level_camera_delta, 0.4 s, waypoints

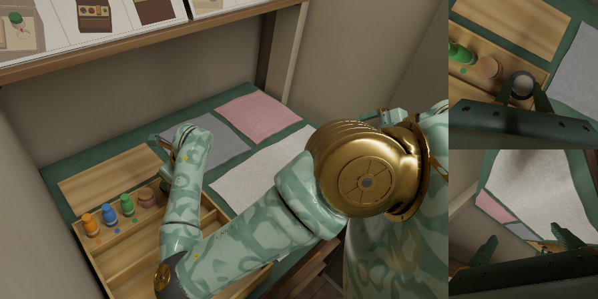R 392 524 601, -58 70 42, 5 54 -84, 110. L -123 630 535, -35 90 25, 57 0 82, 39. Base. Camera 1495, 3 69 72, 100 -4 0

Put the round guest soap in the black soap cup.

R500500500 L500505500500500500491 B500500500
